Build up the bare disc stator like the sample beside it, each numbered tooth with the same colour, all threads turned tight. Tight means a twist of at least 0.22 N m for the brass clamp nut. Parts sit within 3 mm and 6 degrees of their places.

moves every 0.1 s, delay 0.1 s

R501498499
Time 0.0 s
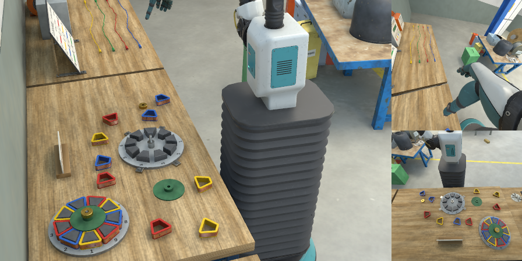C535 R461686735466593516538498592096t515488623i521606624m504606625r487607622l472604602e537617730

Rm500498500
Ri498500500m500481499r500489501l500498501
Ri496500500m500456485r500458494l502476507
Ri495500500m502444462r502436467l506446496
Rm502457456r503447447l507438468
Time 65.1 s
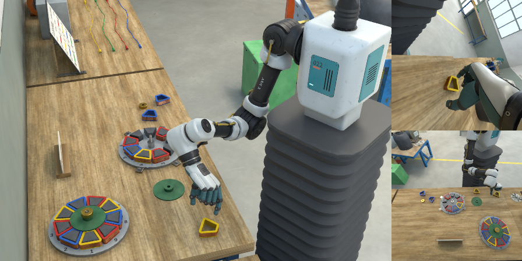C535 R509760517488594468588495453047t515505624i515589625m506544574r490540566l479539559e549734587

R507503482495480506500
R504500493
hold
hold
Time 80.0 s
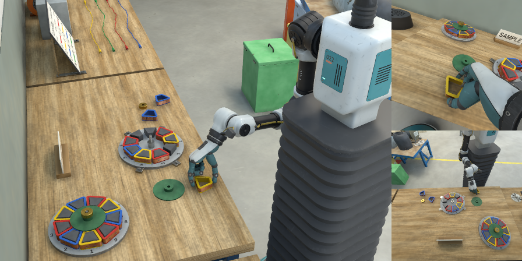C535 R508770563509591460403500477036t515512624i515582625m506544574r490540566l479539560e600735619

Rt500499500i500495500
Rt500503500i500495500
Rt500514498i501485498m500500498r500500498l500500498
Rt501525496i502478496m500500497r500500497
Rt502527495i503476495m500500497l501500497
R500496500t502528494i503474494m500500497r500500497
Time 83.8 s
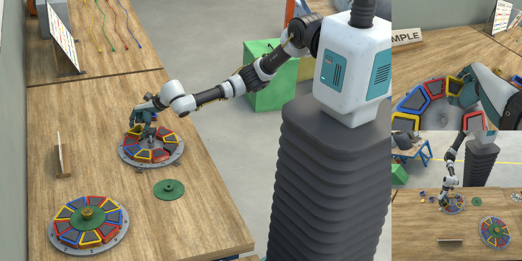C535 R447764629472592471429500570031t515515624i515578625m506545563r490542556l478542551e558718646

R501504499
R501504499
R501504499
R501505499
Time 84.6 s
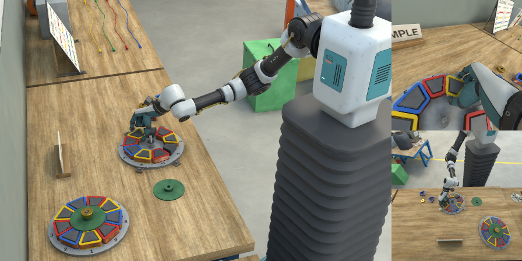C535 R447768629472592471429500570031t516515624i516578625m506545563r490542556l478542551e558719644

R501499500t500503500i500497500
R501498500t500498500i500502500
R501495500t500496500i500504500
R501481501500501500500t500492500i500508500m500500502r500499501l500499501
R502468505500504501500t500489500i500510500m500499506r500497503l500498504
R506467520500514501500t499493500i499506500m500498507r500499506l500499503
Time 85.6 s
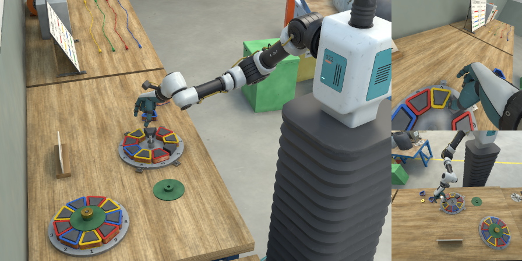C535 R451756645463591483458500591046t515505625i515588625m506543572r490540562l479539557e558711655

R513509552500536500500r500500502
R512512547500533500500r500500502l500500501
R511513539501528500500r500500502
R507508522501517500500l500500501
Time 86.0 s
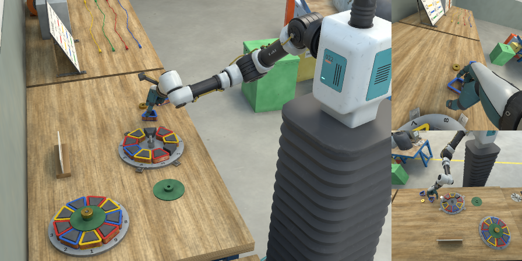C535 R456760666459591501505501600046t515505625i515588625m506543574r490540565l479539559e554711652

hold
hold
R501498499
hold
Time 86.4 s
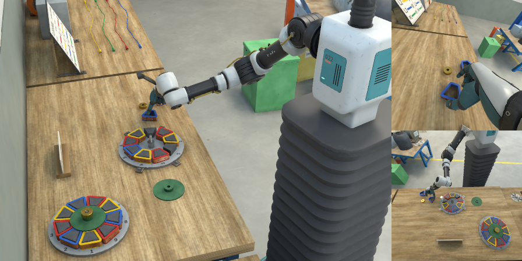C535 R457762670459591506515500599046t515505625i515588625m506543574r490540566l479539560e554711651

R500505500500499500500t500504500i500496500
R499515501500496500500
R500521500500495499500
R500518500t500504500i500494500l500500499
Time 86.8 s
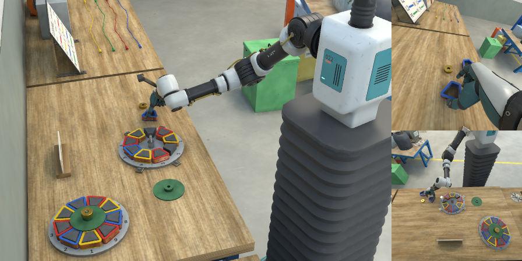C535 R457767671460592504511500599041t515508625i515585625m506543574r490540566l479539560e554713649

R500511499500499500500t500501500i500499500l501500500
Rt500504500i500495500m500500499r500500499l500500499
R501500499t500499500i500503500m500501500r500501500l500500501
hold
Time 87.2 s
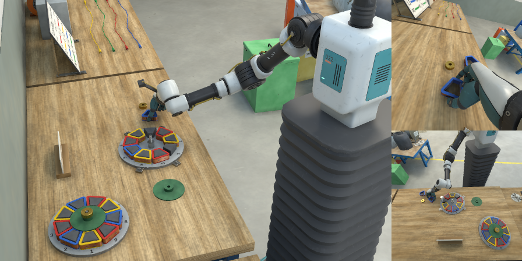C535 R457771671460592504510500599036t515511625i515581625m506543574r490540566l479539559e554715647

Rm500500501r500500501
Rt500504500i500495500
Ri500495500
Ri500495500l500500499
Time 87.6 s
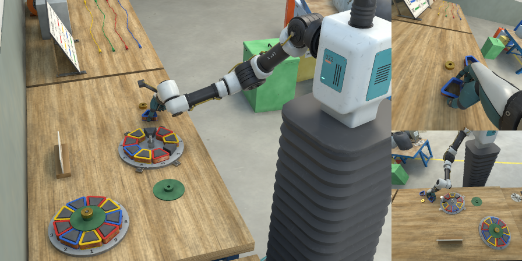C535 R457771671460592504510500599037t515511625i515582625m506544575r490540566l479539560e554715647

Rt500499500i500495500
Ri500499500
Rt501508499i501491499m500500498r500500499
Rt501521497i501484497m500500497r500500497l501501498
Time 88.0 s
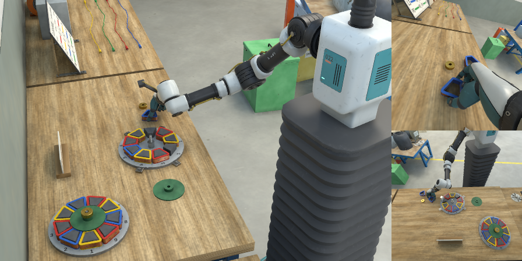C535 R457771671460592504510500599034t515512625i515578625m506543574r490540566l478539559e554715647

Rt502527495i503475494m500500497l501501497
R501495499m500500497r500500497
R502481498500499500500t502527495i503473494m500500497r500500497l501500498
R502467495500497501500m500500497r500500497l500500498
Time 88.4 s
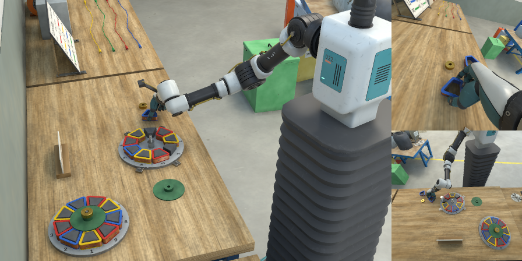C535 R457769670460592504510500600031t515514624i516577625m506544570r490540563l479540556e554714649

R506465485500491501500m500500497r500500497l500500498
R510472473500484500500t502527494m500500497r500500497l500500498
R515481461500477499500
R516485453500472500500m500500497r500501497l500501498
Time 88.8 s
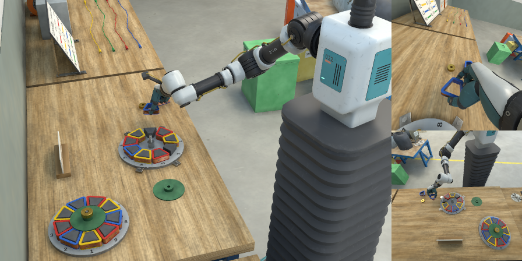C535 R460758661459591496490500599031t515514624i516576625m506544567r490540559l479540554e560707661

R518489446500469500500
R519491442500467500500
R520496440500465499500m500501498r499501499l500501498
R520500439499464499500
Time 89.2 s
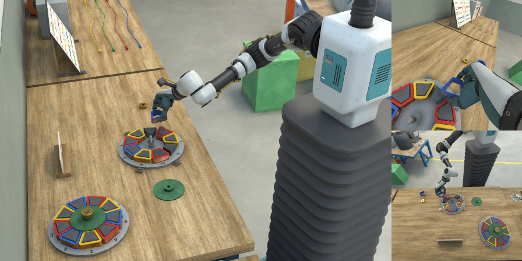C535 R467754641464591482453499588031t515514624i516577626m506544565r490541557l479541552e565702667

R519504440499464500500
R517507441499465500500r500501499
R515510448500470500500
R512511458500476501500
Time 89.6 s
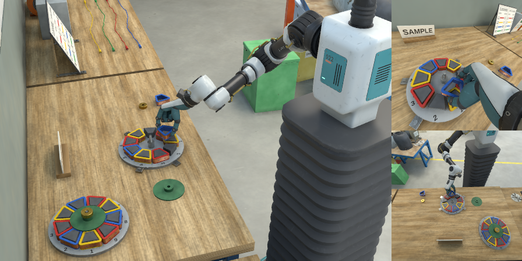C535 R475757617478592467417500556031t515514624i516577626m506545563r490542556l478542551e572706666

R507507474499486501500
R502503489499494500500
hold
hold
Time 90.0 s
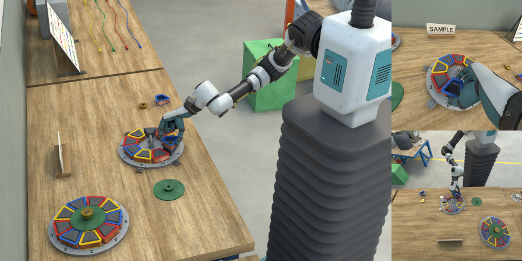C535 R478760608483591463409500541031t515514624i516577626m506545563r490542556l478542551e577713660

hold
hold
hold
R500500498500502500500
R499502498500503500500
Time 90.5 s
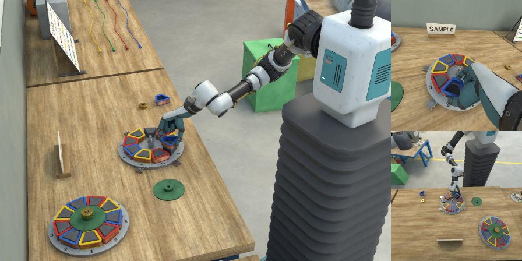C535 R478760609483591463409500541031t515514624i516577626m506545563r490542556l478542551e577713660

R499504498
R500505498
R501505498
R500504499
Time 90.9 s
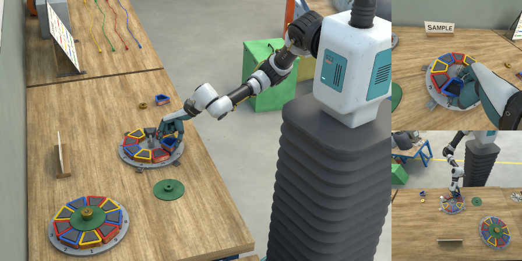C535 R477762608482591463410500543031t515514624i516577626m506545563r490542556l478542551e578716657

R500504499
R500505499
R500505499
R500505499t503526495r500501500
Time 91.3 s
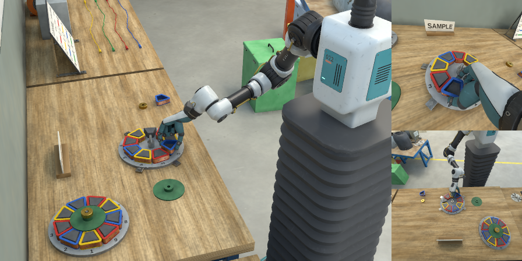C535 R477765608482591463410500543031t515515624i516577626m506545563r490542556l478542551e579718655

R500504499
R501505499
R501504499
R501503499
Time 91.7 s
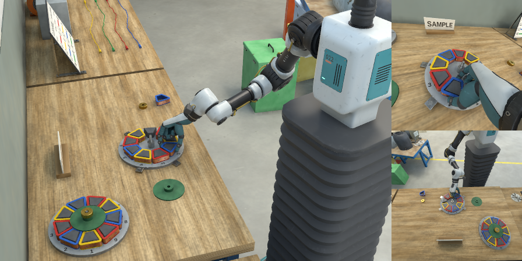C535 R477767608482591463410500543031t515514624i516577626m506545563r490543556l478542551e580719654

hold
R500499499
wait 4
R500500499
hold
hold
Rt502516498i501483497
R500499499t500503500i500497500
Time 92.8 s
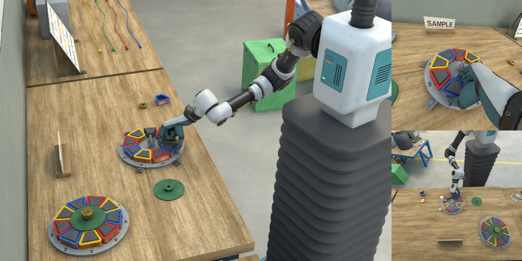C535 R477768608482591463410500543032t515514624i516577626m506545563r490543556l478542551e580720653

R500498499t500498500i500502500
R500495500500501500500t500497500i500504500
R500480503501502501500t500493500i500508500m500500502r500499501l500499501
R499466509503503503500t500490500i500511500m500499506r500498504
R498466526508507508500t500494500i500508500m500498507r500499503l500499504
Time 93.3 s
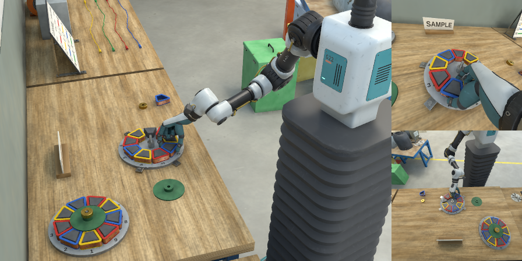C535 R477763610481591464411499545040t515509625i515583626m506545564r490542557l478541551e578715659

R497477543513511512500t500498500i500503500m500499507r500499507l500499504
R496485555519514513500m500500505r500499505l501499506
R494489559523515510500m500501504r500499505
R492493560525516503500t500501500l501499504
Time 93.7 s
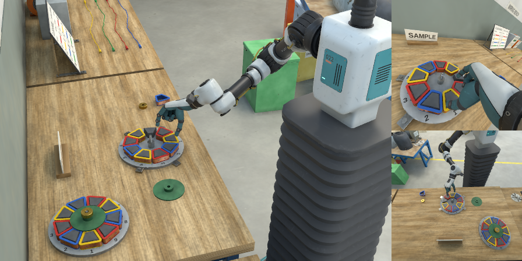C535 R475754628463592487420476555046t515505625i515588626m506543572r490541564l478539557e577704669

R490496561526517497500r500500502l500500502
R489499561524517490500
R489502563521517484500
R489504563516516480500
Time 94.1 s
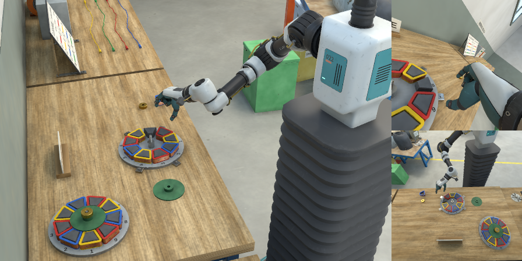C535 R472753652468592522430461561046t515505625i515588626m506544574r490540566l479539559e573704668

R489507562511516477500
R489508557505515477500
R491509551500513479500
R492508544496511482500
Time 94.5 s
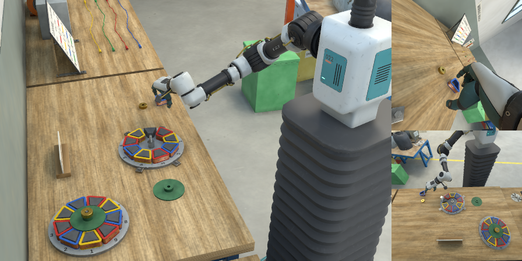C535 R468757680505592540435473571046t515505625i515588626m506544574r490540566l478539559e558705661

R494508538494509486500
R495507532493508489500
R496507528493507491500
R497506522493506493500
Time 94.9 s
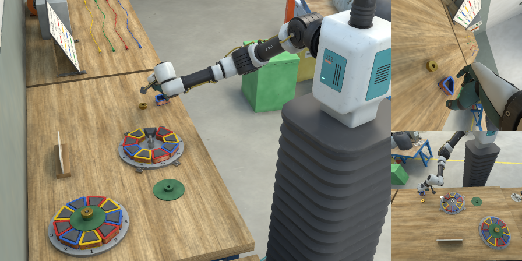C535 R466759694525591532441489580046t515505625i515588626m506544574r490540566l478539559e550704656

R499504516494504495500
R500502508
R501500502499501499500
hold
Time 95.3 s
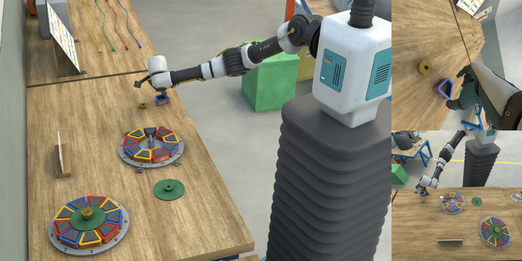C535 R465762701534591523445500584046t515505625i515588626m506544574r490540566l478539559e541702649

hold
hold
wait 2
R503497498
hold
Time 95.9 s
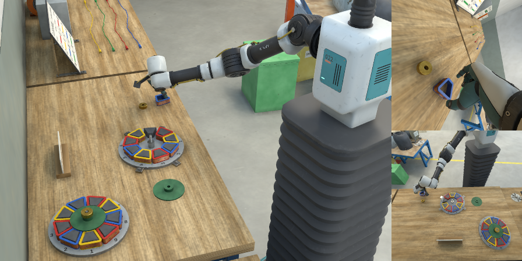C535 R465762701534591522446500584046t515505625i515588626m506544574r490540566l478539559e541703649

R503497499
R502497499
hold
hold
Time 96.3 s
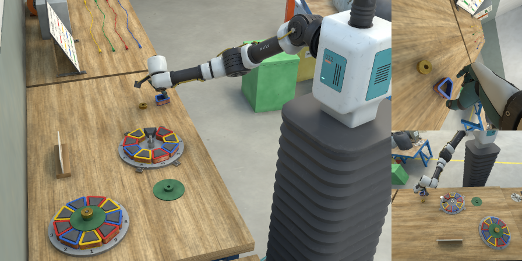C535 R466762701534591522446500584046t515505625i515588626m506544574r490540566l478539559e541703650

R501509501500502501500t500504500i500497500
R500519502500504501500
R501522500i500497500
R501515498t500502500i500498500
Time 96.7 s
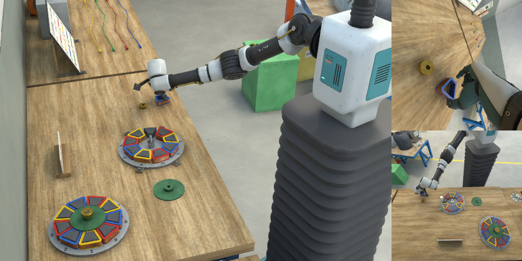C535 R465767702535592521449500586042t515508625i515586626m506544574r490540566l478539559e538703645

R502507498t500510500i500491500m500500498r500500498l500500498
Rt500502500i500498500m500499500r499500500l501500500
Rt500509499i500491499m500500498r500500498l501500499
Rt500495500i500504500m500500501r500500501l500500501
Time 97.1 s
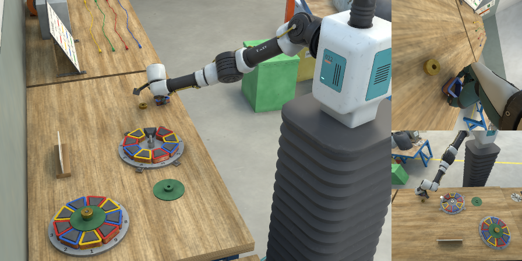C535 R465771702535591521449500586034t515513625i515580626m506543573r490540565l479539559e534703640

Ri500504500
Rt500494500i500505500
Rt500498500
R503496499
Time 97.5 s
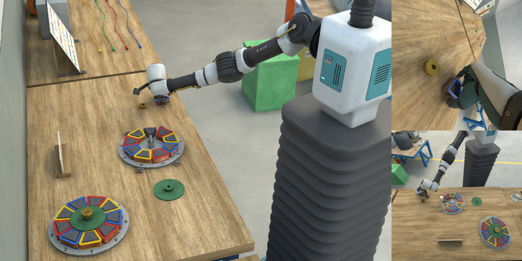C535 R465771702535591521449500586041t515508625i515585626m506544574r490540566l478539559e534703640

Rt500501500
Ri500499500
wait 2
R503497498t500504500i500496500
Ri500496500
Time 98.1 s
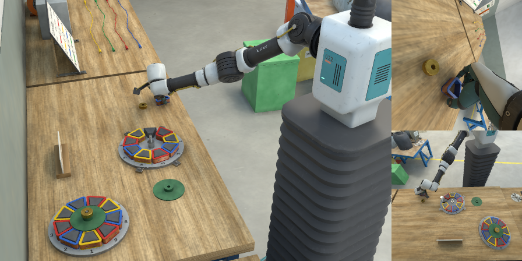C535 R465770702535591521449500586040t515509625i515584626m506544574r490540566l478539559e534703640

Rt500504500i500495500
Rt500503500i500495500
Rt500503500i500495500
Rt500500499i500499500
Rt501510499i501490499m500500499r500500499l501500499
Rt501520497i502481496m500500497r500500497l501500497
Rt502527495i503475494
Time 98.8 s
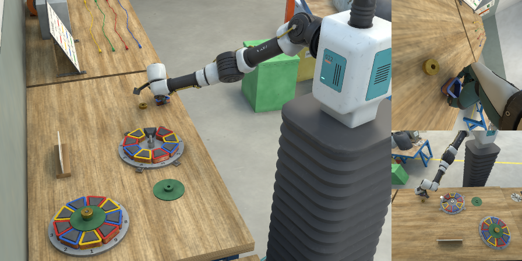C535 R465770702535591521449500586033t515513624i515579626m506544574r490540566l478539559e535703641

Rm500500497r500500497
R503492499t501528494i502474494m500500497r500500497l501500498
R503483499t502528494m500500497l501501498
R502475499499498499500m500500497r500500497l500501498
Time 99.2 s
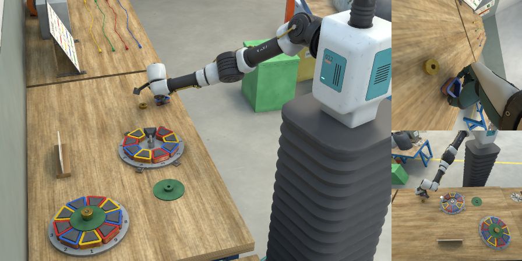C535 R465770702535591521449500586031t515514624i516577625m506544570r490540562l479539556e535703641

R502472497496494497500m500500497r500500497l500500498
R501475493492486494500
R500484489488476490500m500500497r500501497l500500498
R498492485485469488500
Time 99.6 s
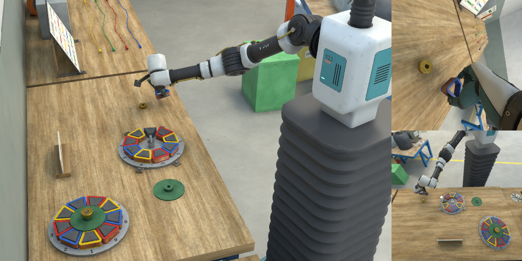C535 R465760700537591519438509578031t515515624i514577625m506544566r490540559l479540553e542700654

R496495482485465489500
R495495479486463491500t501527494m500501498r499501499l500501499
R495495477487461493500
R495495475488460495500
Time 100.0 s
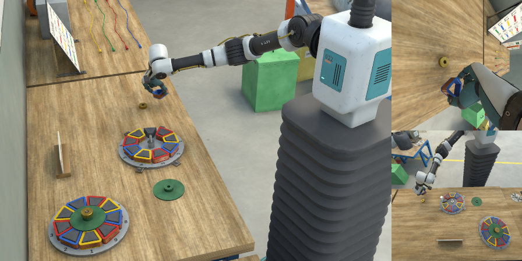C535 R464759693541589521412532536031t515515624i514577625m506544564r490541557l478541552e545694661

R495495473490461498500r500502499l500501499
R495495471491460500500
R495495469491460501500
R495495467492460503500
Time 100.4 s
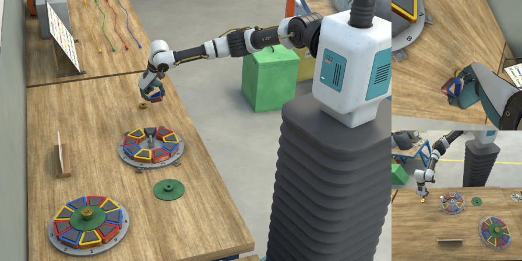C535 R461758684532591528408536487031t515515624i514577625m506545563r490543556l478542551e546689665

R496495464492460505500
R498495463493461507500
R500495460493461508500
R502495457493461510500
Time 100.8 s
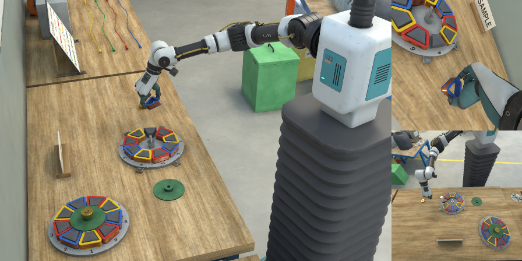C535 R458758668506595530432526431031t515515624i514577625m506545563r490543556l478542551e547684669

R504495455493461511500
R506496453492461513500
R508498451492463514500
R509501453492466515500
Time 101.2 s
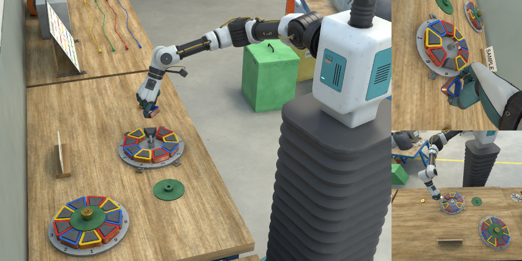C535 R458757652481596519469512406031t515515624i514577625m506545563r490543556l478542551e548681670

R510506458492471513500
R508507470494480509500
R504503485497491505500
hold
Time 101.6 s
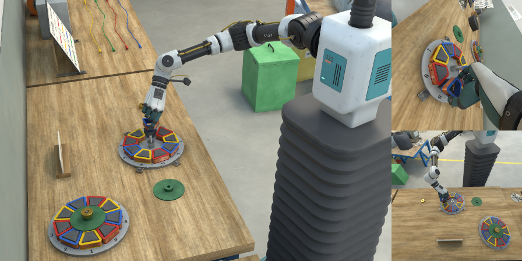C535 R460759634460592496509500400031t515515624i514577625m506545563r490543556l478542551e549686668

Rt500527494
hold
R502498499
hold
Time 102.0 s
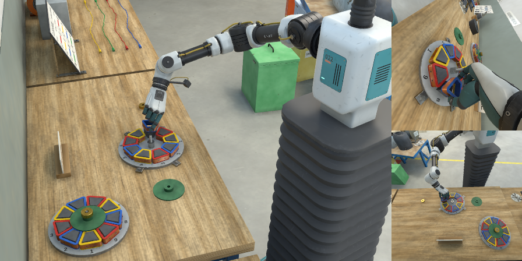C535 R460759634459591496509499400031t514515624i514577625m506545563r490543556l478542551e549686669

R500499499
R499499499500499500500
R499501498
R500503498
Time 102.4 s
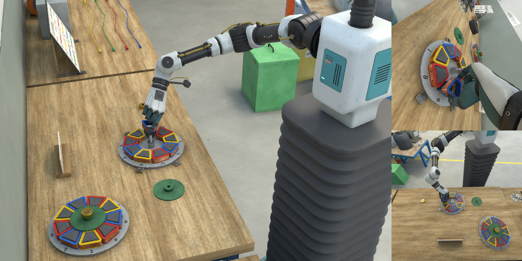C535 R460760634460591495510499401031t514515624i514577625m506545563r490543556l478542551e548688667

R500504499
R501504499
R501504499
R501504499
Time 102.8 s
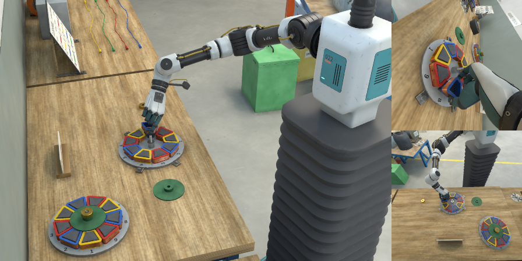C535 R459762634460591495510499401031t514515624i514577625m506545563r490543556l478542551e548690666

R501504499
R501504499
R501504499
R501504498
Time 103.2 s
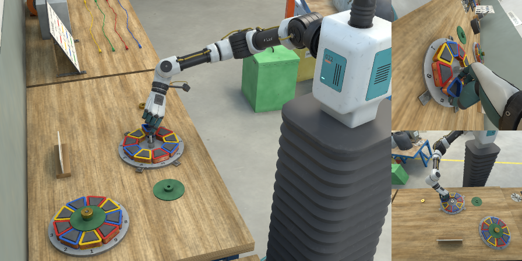C535 R459764634460591495510499401031t513515624i514577625m506545563r490543556l478542551e548692665

R501504498
R502504499
R502504499
R501503499t503527495
